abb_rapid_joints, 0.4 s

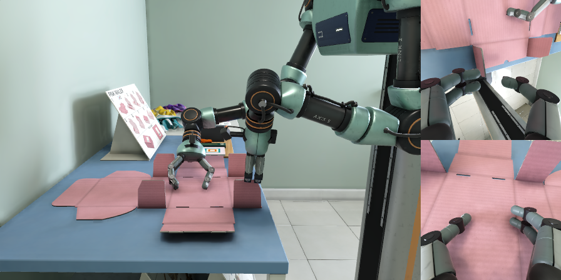R joints 18 -8 61 41 -81 -14, 499 5 20, -1 74 -67, 99 11 11, 67, tips 0 -43 141, 12 42 142, -12 41 143. L joints -14 -2 123 28 -107 91, 333 123 107, 0 -47 -88, -13 -87 47, 32, tips 0 25 130, 12 -24 131, -12 -24 130. Torso joints 788. Base. Camera 434 872 373, 1 -97 -24, -100 -1 0
T_ROB_R: MoveAbsJ [18.1,-8.0,61.2,40.7,-80.7,-14.0], vmax, fine, tool0;
T_ROB_R: g_MoveTo 67.0;
T_ROB_R: Set_thumb [0.0,-42.9,141.4];
T_ROB_R: Set_index [11.5,41.5,142.3];
T_ROB_R: Set_middle [-11.5,40.8,142.5];
T_ROB_L: MoveAbsJ [-13.7,-1.6,122.9,27.9,-107.1,90.7], vmax, fine, tool0;
T_ROB_L: g_MoveTo 32.4;
T_ROB_L: Set_thumb [0.0,25.4,129.6];
T_ROB_L: Set_index [11.5,-24.2,130.5];
T_ROB_L: Set_middle [-11.5,-24.0,130.4];
Set_torso [787.8];
Set_base [0.0,0.0,0.0];

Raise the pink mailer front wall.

T_ROB_R: MoveAbsJ [18.8,-7.9,58.3,40.7,-78.9,-15.4], vmax, fine, tool0;
T_ROB_R: g_MoveTo 66.3;
T_ROB_R: Set_thumb [0.0,-42.4,141.7];
T_ROB_R: Set_index [11.5,41.5,142.4];
T_ROB_R: Set_middle [-11.5,40.2,141.9];
T_ROB_L: MoveAbsJ [-14.2,-3.3,120.6,25.7,-105.1,96.5], vmax, fine, tool0;
T_ROB_L: g_MoveTo 32.9;
T_ROB_L: Set_thumb [0.0,25.6,129.9];
T_ROB_L: Set_index [11.5,-24.5,130.6];
T_ROB_L: Set_middle [-11.5,-24.3,130.5];
